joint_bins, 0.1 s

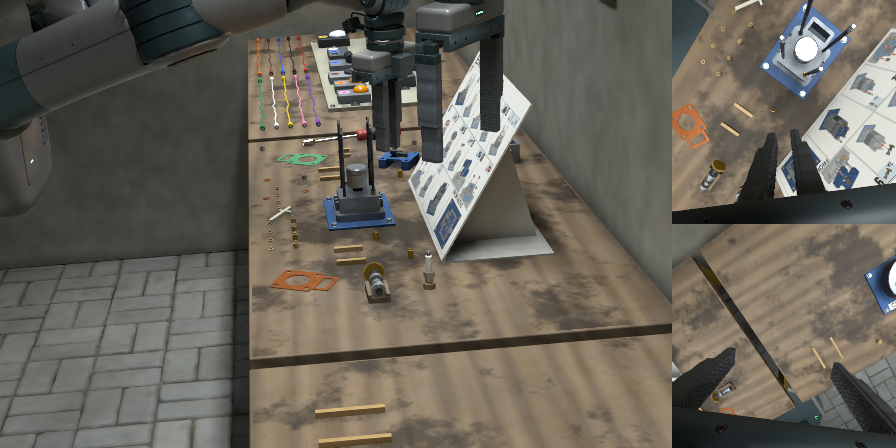R joints 116 36 -106 53 -73 102 -124, 733 -407 347, 0 1 -100, -64 -77 0, 128. L joints 99 25 -97 79 -81 89 9, 696 139 178, -1 1 -100, 70 72 0, 18. Torso joints 664. Base. Camera 516 -1672 734, 4 93 -36, 100 -7 -6

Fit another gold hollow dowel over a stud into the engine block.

128 128 128 128 128 128 128 255 123 120 127 121 125 124 129 36 128 128 128 128
